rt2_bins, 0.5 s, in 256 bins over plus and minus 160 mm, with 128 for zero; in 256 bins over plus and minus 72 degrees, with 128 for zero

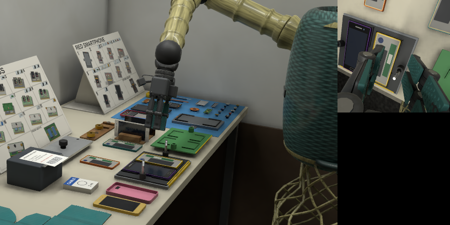R 606 163 920, 7 33 -94, -20 -92 -33, 40. Base. Camera 373 1862 1494, 11 -95 -30, -99 -13 7

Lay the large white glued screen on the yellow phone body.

0 169 42 119 103 134 127 164 128 128 128
